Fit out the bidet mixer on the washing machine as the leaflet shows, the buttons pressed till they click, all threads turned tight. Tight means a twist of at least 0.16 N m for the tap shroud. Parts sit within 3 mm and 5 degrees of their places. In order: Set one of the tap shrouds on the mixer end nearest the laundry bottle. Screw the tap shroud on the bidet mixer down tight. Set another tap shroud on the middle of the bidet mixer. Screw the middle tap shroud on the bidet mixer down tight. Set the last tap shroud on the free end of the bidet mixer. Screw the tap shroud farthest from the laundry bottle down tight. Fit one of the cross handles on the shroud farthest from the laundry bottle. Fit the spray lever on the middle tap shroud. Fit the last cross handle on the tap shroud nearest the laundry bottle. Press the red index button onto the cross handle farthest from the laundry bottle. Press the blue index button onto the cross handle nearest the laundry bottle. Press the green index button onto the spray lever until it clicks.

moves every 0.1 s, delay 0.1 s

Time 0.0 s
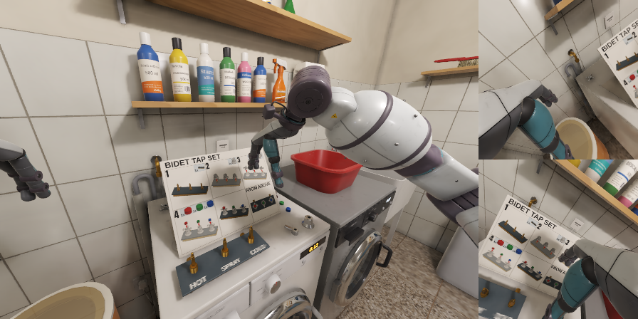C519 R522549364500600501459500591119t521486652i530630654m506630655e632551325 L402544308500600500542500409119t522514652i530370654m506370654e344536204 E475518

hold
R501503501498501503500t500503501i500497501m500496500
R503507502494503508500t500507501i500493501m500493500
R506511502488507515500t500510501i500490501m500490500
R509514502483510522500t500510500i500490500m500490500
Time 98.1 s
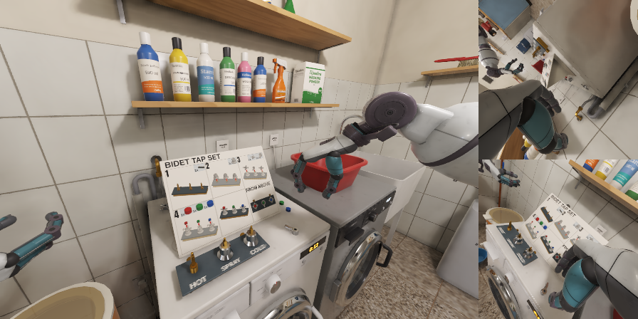C519 R557559355499600500418499558047t521524653i530591655m506592655e666547283 L386562321475487596407474472050t521477653i530407655m506406654e346551153 E475518

L500502501498499498500
L499500501498499498500
L499501500498499498500
L499501500498498498500
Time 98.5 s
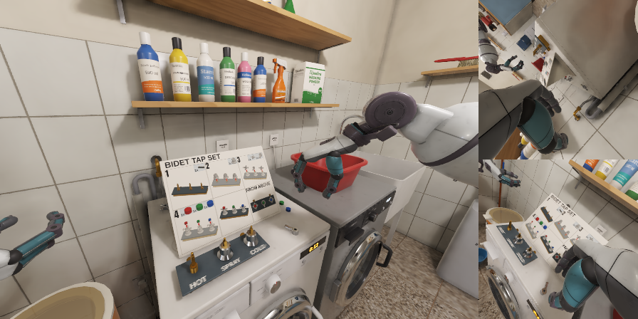C519 R557559355500600500418500558047t521524653i530591655m506592655e666547283 L386562322473490596407477471050t521477653i530407655m506406654e346549154 E475518

L500501501498498498500
L500500502498499498500
L500502501498499498500
L499502501498498498500
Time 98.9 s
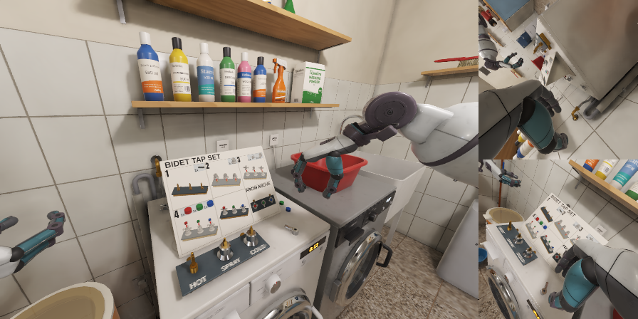C519 R557559355500600500418500558047t521524653i530591655m506592655e666547283 L386562322471494595407479470050t521477653i530407655m506406654e346545155 E475518

L498501500498498498500
L499500501498499498500
L500501501498499498500
L500501501498498498500
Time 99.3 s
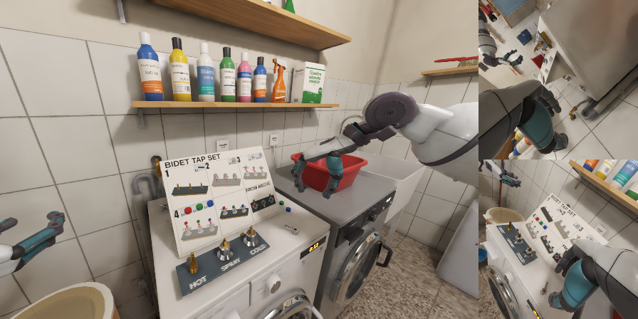C519 R557559355500600500418500558047t521524653i530591655m506592655e666547283 L386563322469497595407481469050t521477653i530407655m506406654e346542156 E475518

L499501501498498498500
L499501501498499498500
L499501501498499498500
L499501501498498498500
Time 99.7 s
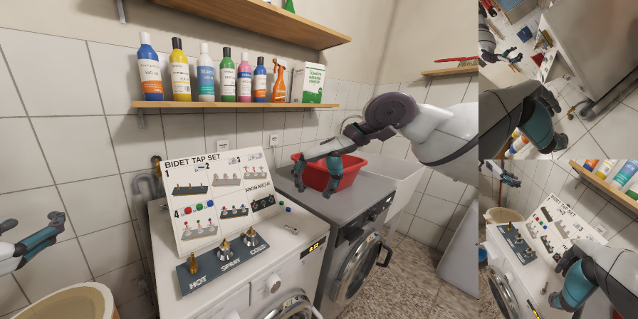C519 R557559355499600500418500558047t521524653i530591655m506592655e666547283 L385564323467501594407483467050t521477653i530407655m506406654e346539156 E475518

L499501501498498498500
L500501501
L500501501498499498500
L499501501498498498500
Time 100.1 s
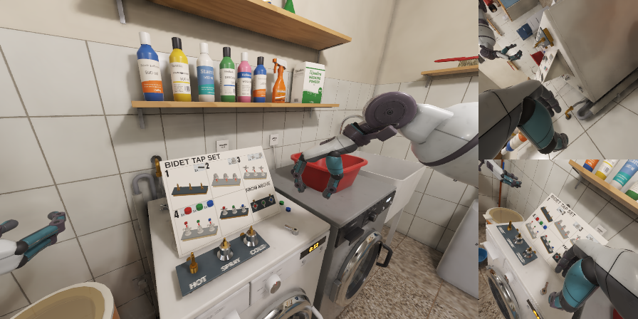C519 R557559355499600500418500558047t521524653i530591655m506592655e666547283 L385564323465504593407484466050t521477653i530407655m506406654e346537157 E475518

L499500501498498498500
L500501501498498498500
L499500501498498498500
L499501501498499498500
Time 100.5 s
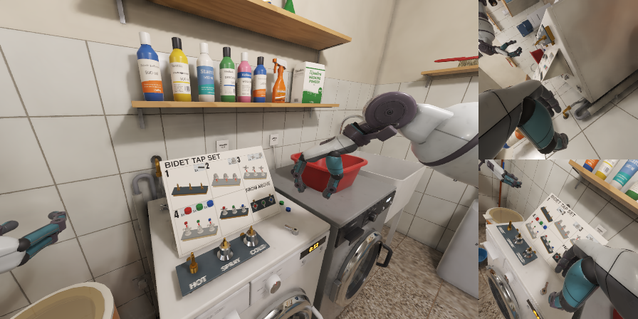C519 R557559355499600500418500558047t521524653i530591655m506592655e666547283 L385565323462508592408486464050t521477653i530407655m506406654e346534158 E475518

L499501501499499498500
L500501501499499498500
L500501501498498498500
L500500501498498498500
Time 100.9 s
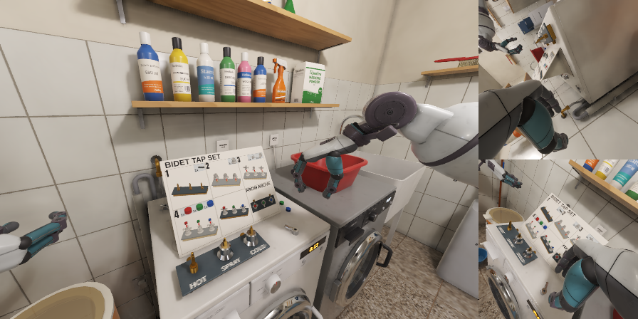C519 R557559355500600500418500558047t521524653i530591655m506592655e666547283 L384565324461511591408488462050t521477653i530407655m506406654e346534159 E475518

L500501501498499498500
L499501501498499498500
L499501502498498498500
L497502503495496495500
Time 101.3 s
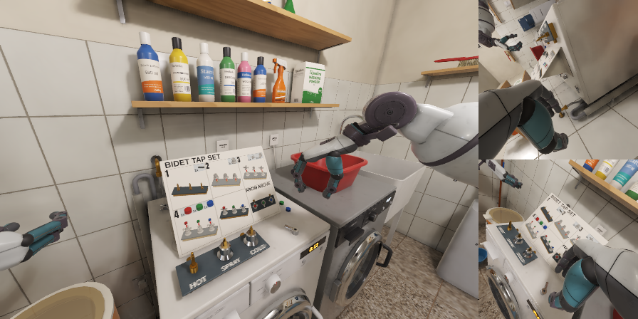C519 R557559355500600500418500558047t521524653i530591655m506592655e666547283 L384566324459515590409490461050t521477653i530407655m506406654e346533160 E475518

R500500500 L494504504491494491500
L492506504488492489500
L491507505488492489500
L491506505488492489500
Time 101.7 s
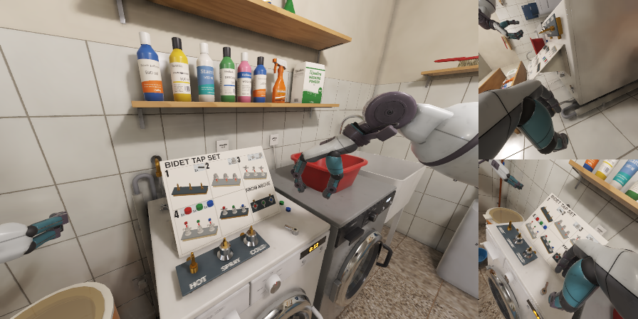C519 R557559355500600500418500558047t521524653i530591655m506592655e666547283 L381569325454533583412495453050t521477653i530407655m506406654e345529163 E475518

L491505505487491487500
L488503504483488484500e499490517
L486502504480487481500e498495520
L485501503478486478500e498497523
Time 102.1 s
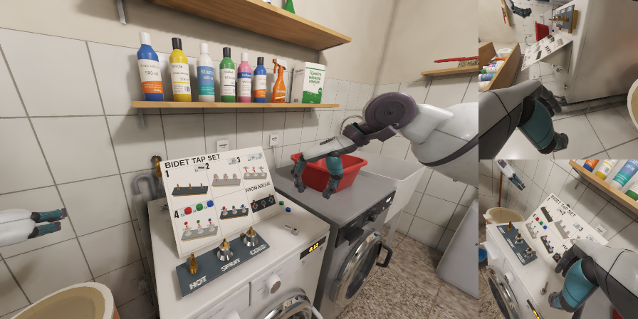C519 R557559355500600500418499558047t521524653i530591655m506592655e666548283 L376572327453559565420501441050t521477653i530407655m506406654e345525170 E475518

L485494502475483474500e497502528
L486484500472481469500e497505534
L490474498472481468500e497508535
L494468496475484470500e499502532
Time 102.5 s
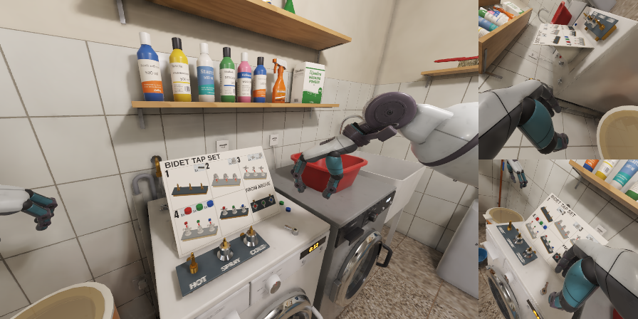C519 R557559355500600500418500558047t521524653i530591655m506592655e666547283 L370569325473593526438504422050t521477653i530407655m506406654e344525181 E475518

L497472496481488477500e502492524
L498480497488492486500e502492514
L499490499494496494500e501496507
L499496500
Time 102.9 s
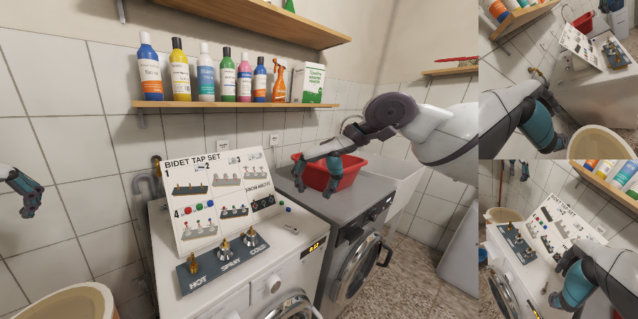C519 R557559355500600500418500558047t521524653i530591655m506592655e666548283 L370559322499600500451500413050t521477653i530407655m506406654e344524191 E475518

hold
hold
B500500499
B502503490
B504507473
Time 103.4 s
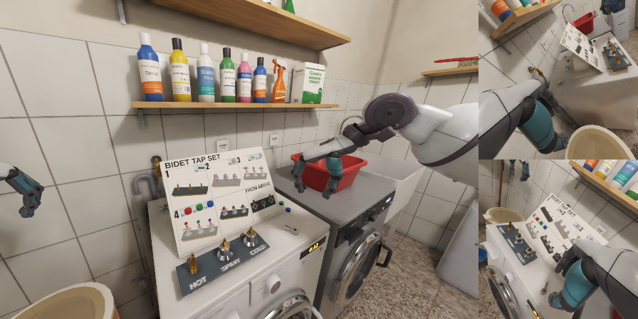C519 R557559355500600500418500558047t521524653i530591655m506592655e666548283 L370559323500600500451500413050t521477653i530407655m506406654e344524192 E475518

B507511456
B510514444
B511515438
B510515440
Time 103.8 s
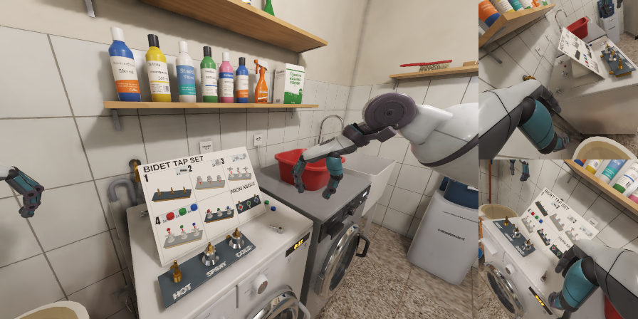C519 R557559356500600500418500558047t521524653i530591655m506592655e666548283 L370559323500600500451500413050t521477653i530407655m506406654e344524192 E475518

B508513449
B506509465
B503504483
hold
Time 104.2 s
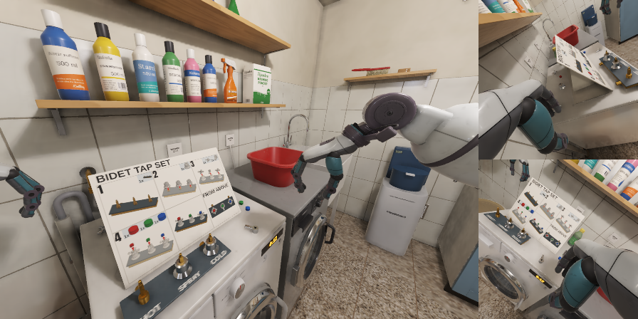C519 R557559356499600500418499558047t521524653i530591655m506592655e666548282 L370559323500600499451499413050t521477653i530407655m506406654e345524192 E475518

hold
hold
hold
hold
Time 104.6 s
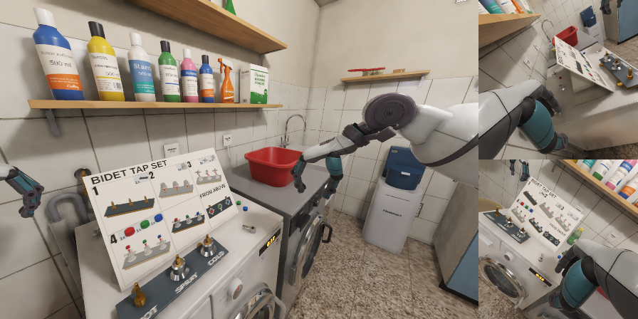C519 R557559355499600500418499558047t521524653i530591655m506592655e666548283 L370559323500600500451500413050t521477653i530407655m506406654e344524192 E475518

E501501
E514510
E538528
E561545
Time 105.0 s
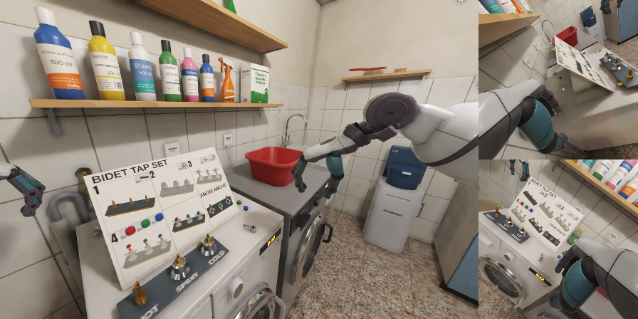C519 R559559355500600500419500559047t521524653i530591655m506592655e667547281 L371559324500600500450500413050t521477653i530407655m506406654e344524194 E476519

E568551
E552539
hold
hold
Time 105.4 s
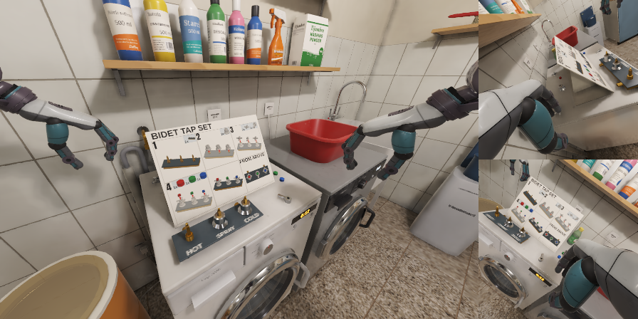C530 R589555337500600500436500577047t521524653i530591655m506592655e675543238 L400554354500600500430500428050t521477653i530407655m506406654e341519234 E490530

hold
hold
hold
hold
L497501509500501500500t500499500i500501500m500501500
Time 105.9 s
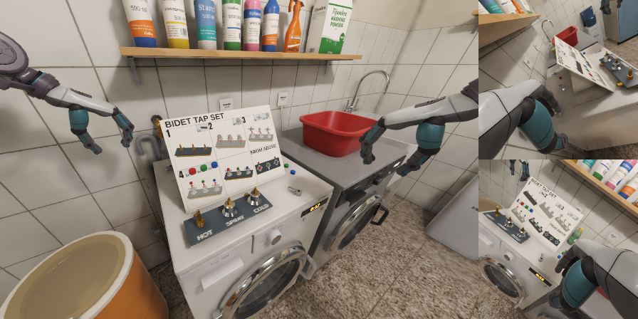C532 R593554333500600500439500580047t521524653i530591655m506592655e675542231 L405554358500600500427500431050t521477653i530407655m506406654e341519241 E492531

L495503518500502500500m499500500
L493505526500503500500t500493500i500505500m500502500
L493506529500504500500t500500501i500501500m500499500
L498506526500505500500t500495500i500504500m500502500e511498523
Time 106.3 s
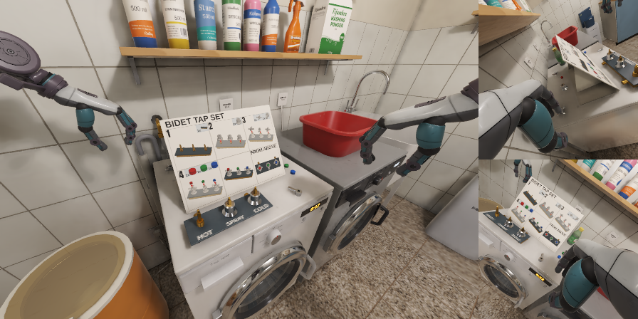C532 R593554333500600500439500580047t521524653i530591655m506592655e675542231 L403555366500600500425500434044t521473653i530410655m506407654e343519247 E492531

L505507522501506501500t500502500i500499500e512497524
L512508522502508502500e513500525
L518511525503510502500e515503528
L529516530505513503500i500499500e519502532
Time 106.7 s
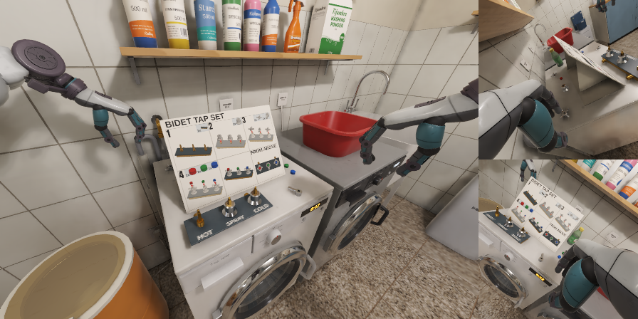C532 R593554333500600500439500580047t521524653i530591655m506592655e675542232 L406558377499600501418499442045t521475653i530410655m506409654e349519258 E492531

L539520533506516504500e524503537
L544522535507518504500e528507541
L546521535508518503500e529510539
L546522533509518502500e530513539
